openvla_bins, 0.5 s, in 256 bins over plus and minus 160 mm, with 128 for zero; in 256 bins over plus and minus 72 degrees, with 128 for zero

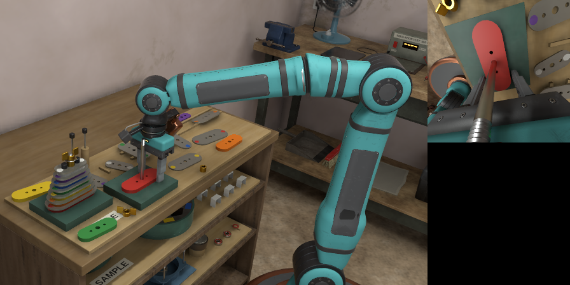R -168 80 1361, -10 88 47, -81 -34 47, 55. Camera 772, 10 -88 -47

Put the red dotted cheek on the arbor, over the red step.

136 95 120 128 128 129 139
